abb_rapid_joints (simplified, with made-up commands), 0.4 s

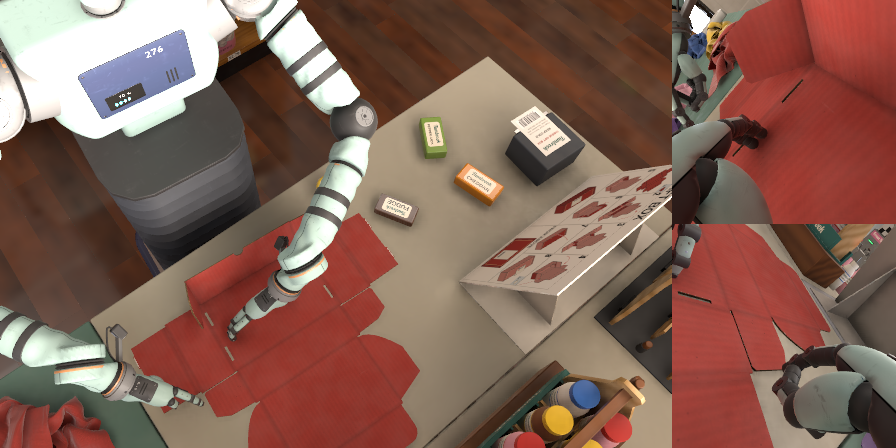R joints 33 55 -40 95 71 -45 11, 522 -239 22, 10 7 -99, 80 58 12, 0, tips 28 66 79, 24 92 102, 5 33 54. L joints 57 27 -64 77 97 -57 -26, 466 -18 -3, 1 -3 -100, -4 100 -3, 81, tips 13 32 88, 18 -110 90, 4 -111 91. Torso joints 254. Base. Camera 830 -91 1123, -36 25 -90, 55 83 1
T_ROB_R: MoveAbsJ [32.7,55.3,-40.3,94.8,71.3,-44.8,10.8], v10, fine, tool0;
T_ROB_R: g_MoveTo 0.0;
T_ROB_R: Set_thumb [27.7,65.6,79.3];
T_ROB_R: Set_index [24.0,92.1,101.5];
T_ROB_R: Set_middle [4.7,33.4,53.7];
T_ROB_L: MoveAbsJ [57.4,27.1,-64.4,76.9,97.1,-56.8,-25.9], v10, fine, tool0;
T_ROB_L: g_MoveTo 80.6;
T_ROB_L: Set_thumb [12.9,31.7,88.4];
T_ROB_L: Set_index [17.9,-110.1,89.7];
T_ROB_L: Set_middle [3.5,-110.7,90.7];
Set_torso [254.5];
Set_base [0.0,0.0,0.0];

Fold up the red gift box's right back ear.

T_ROB_R: MoveAbsJ [31.9,52.8,-41.2,90.7,70.1,-41.7,7.5], v80, fine, tool0;
T_ROB_R: Set_thumb [28.1,65.9,79.4];
T_ROB_R: Set_middle [4.8,33.4,53.6];
T_ROB_L: MoveAbsJ [57.0,25.7,-65.0,74.3,97.1,-56.9,-27.2], v30, fine, tool0;
T_ROB_L: Set_thumb [11.7,20.2,97.3];
T_ROB_L: Set_index [17.8,-109.8,89.8];
T_ROB_L: Set_middle [2.5,-94.6,98.7];
Set_torso [253.6];
